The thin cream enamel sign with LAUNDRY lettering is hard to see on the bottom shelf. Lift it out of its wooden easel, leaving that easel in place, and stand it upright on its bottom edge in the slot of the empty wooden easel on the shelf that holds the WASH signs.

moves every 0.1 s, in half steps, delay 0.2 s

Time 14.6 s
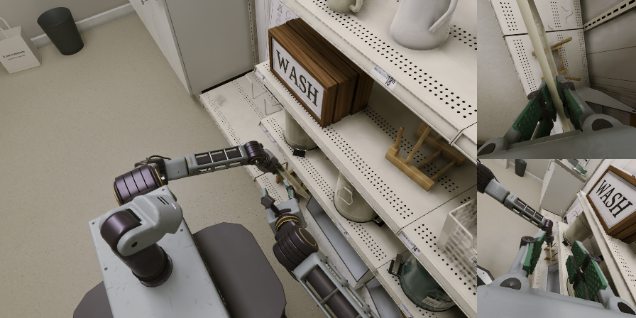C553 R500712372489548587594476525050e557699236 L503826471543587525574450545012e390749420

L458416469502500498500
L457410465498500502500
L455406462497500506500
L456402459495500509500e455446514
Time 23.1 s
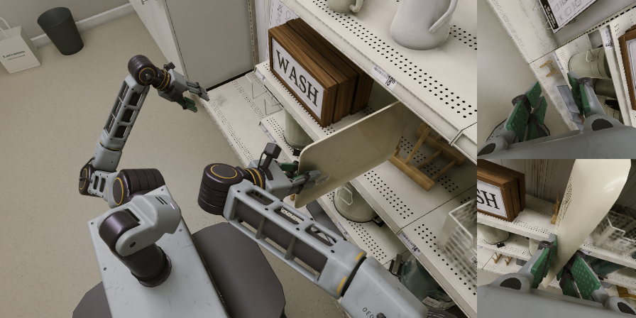C553 R515667356576551540546500411012e543636263 L437713470554581522579442520050e352734405

R497496496501500496500
hold
R497494496503500496500
L497496496
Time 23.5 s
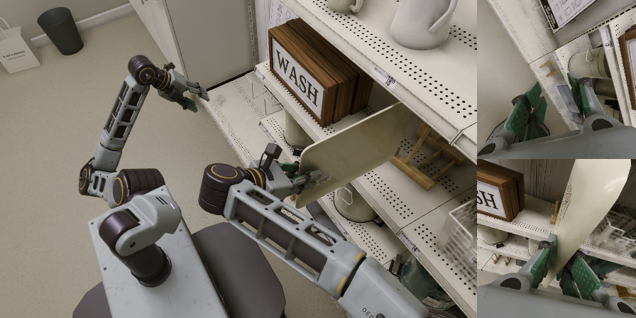C553 R515667356576551540547500411012e543635263 L437713470554581522579442520050e352734405

R499496496
hold
hold
hold
R519496506501500496500e496492486
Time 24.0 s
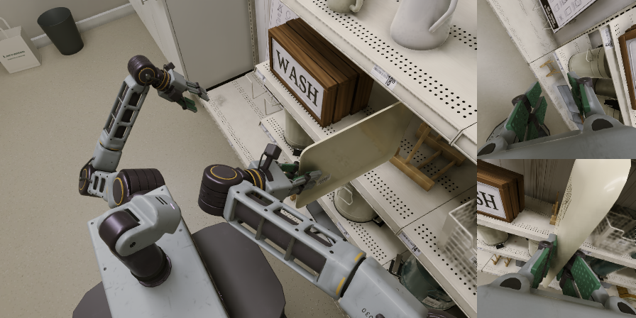C553 R515667356577550540547500412012e543635263 L436713470554581522579442520050e352734405

R540496513503498496500e494486471
R552496515503498496500e500494468
R552494515503498496500e509506477
R554496515501496496500e513516478
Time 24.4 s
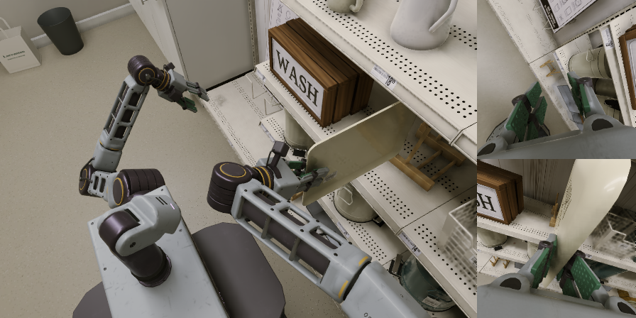C553 R521667359577549541548500412012e542634260 L436713470554581522579442520050e352734405

R556496515501494496500e515520476
R558498515502492498500e516524472
R558496513504492497500e516524472
R560496512504492497500e521532475
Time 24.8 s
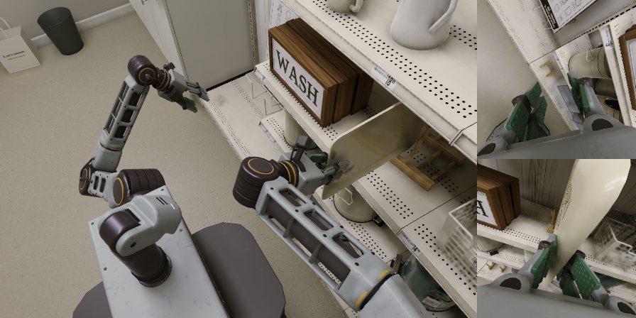C553 R533668362575549544551500414012e545637254 L436713470554581522579442520050e352734405

R560496514501492496500e522536481
R557498521502494498500e515530492
R554498525e508518501
R550496530
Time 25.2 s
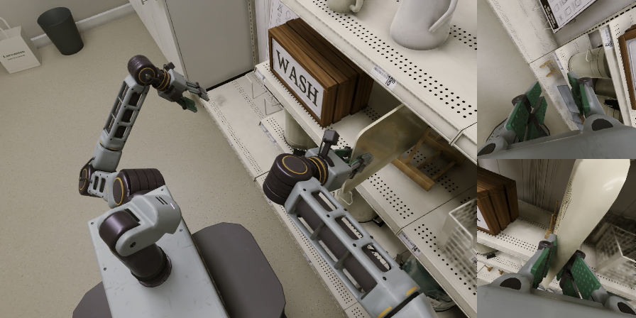C553 R546668366572549549556500417012e549644248 L437713470554581522579442520050e352734405

R551496534
R551498534
R553500531506498497500
R552502527
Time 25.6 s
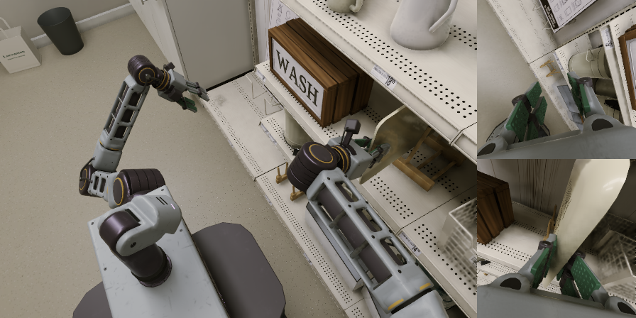C553 R557669373572549549557500418012e550647250 L436713470554581522579442520050e352734405

R552502526506500499500
R545506520506500501500
R534512514508500501500e505512505
R520516501510500501500
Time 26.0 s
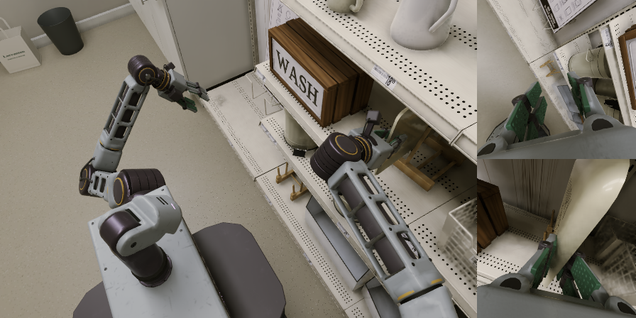C553 R569670380571549551557502418012e552651253 L437713470554581522579442520050e352734405

R509520491510500501500
R504524487508500503500
R506522487508500503500
R503512492
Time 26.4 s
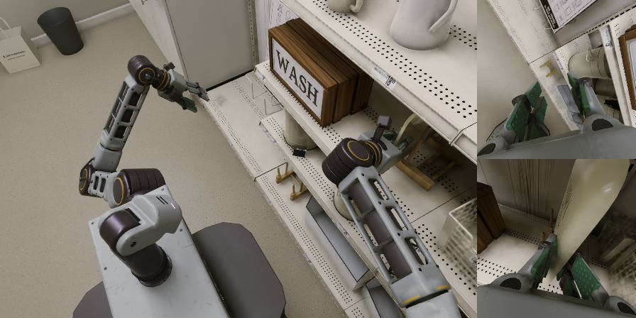C553 R573675380570548554557508418012e553654251 L436713470554581522579442520050e352734405

R499506494
hold
hold
R500506498497500504510
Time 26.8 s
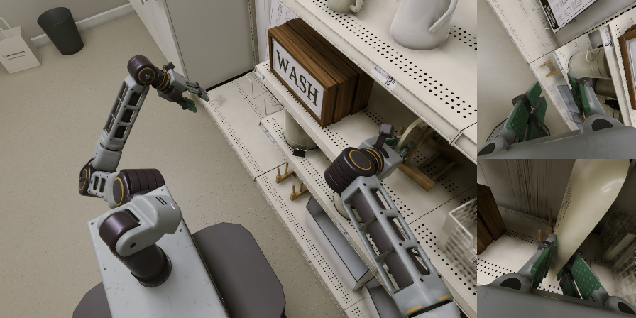C553 R574677379569545556558512419012e554657248 L436713470554581522579442520050e352734405

R500506498497500504508
hold
hold
R497496496500500500520
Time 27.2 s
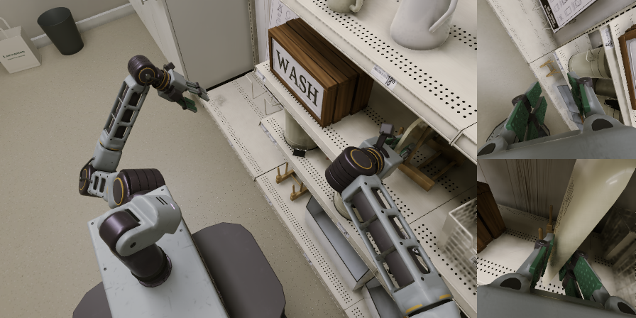C553 R574678379569547555557512419020e554657249 L437713470554581522579442520050e352734405

hold
R499496496
hold
R488488485
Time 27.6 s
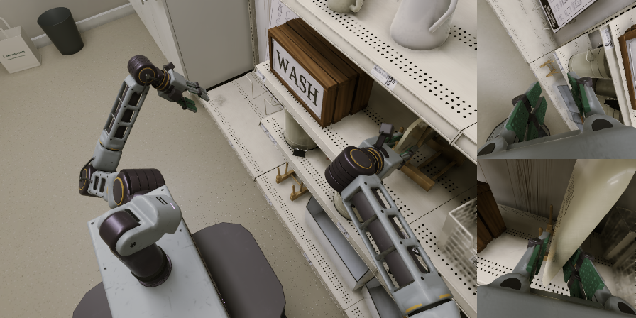C553 R574678379569547555557511419040e554657249 L436713470554581522579442520050e352734405

R464472468
R446458455500500500505
R439454451e489474475
R437462450498502500504e488472473
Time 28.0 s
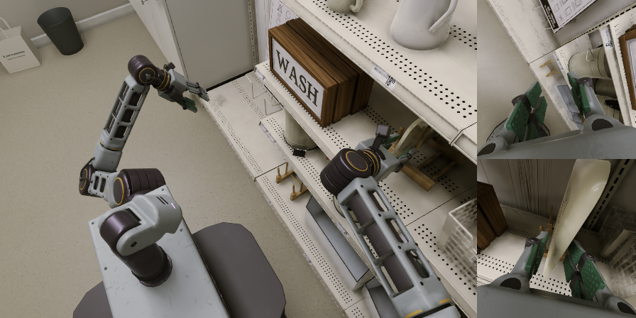C553 R569675375569547555557512419040e554656247 L437713470554581522579442520050e352734405

R426470445e488476473
R420480440500500502503e488482473
R417482438e488482473
R435486450
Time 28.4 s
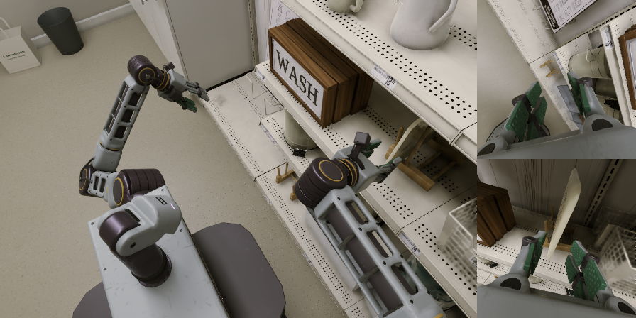C553 R555668365569548555557511419049e552651241 L436713470554581522579442520050e352734405

R468492474
R493498493498502500500
hold
hold
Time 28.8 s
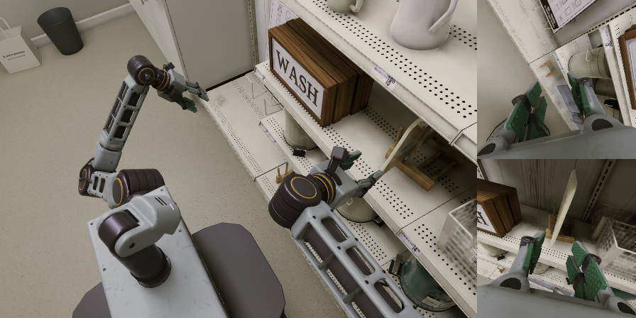C553 R544666357568548555557512419050e550648236 L436713470554581522579442520050e352734405

hold
hold
hold
hold
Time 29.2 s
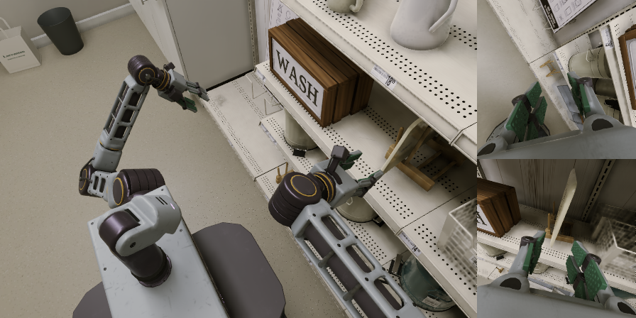C553 R544666357569548554557511418050e550648236 L436713470554581522579442520050e352734405

hold
hold
hold
hold
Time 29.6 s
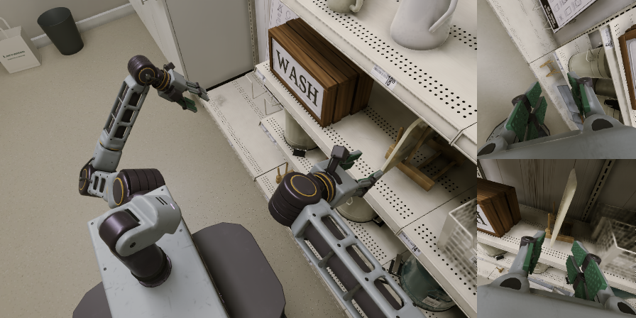C553 R544666357569548554557511418050e550648236 L436713470554581522579442520050e352734405

hold
hold
hold
hold
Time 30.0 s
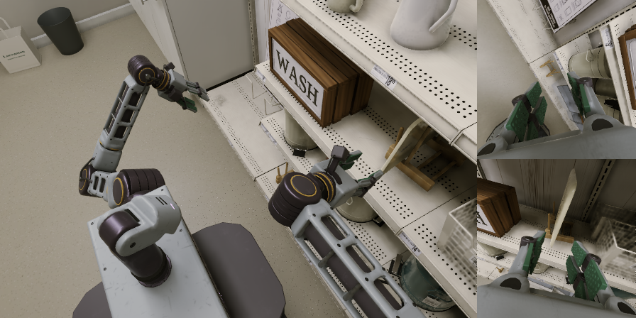C553 R544666357569548554557511418050e550648236 L436713470554581522579442520050e352734405

done
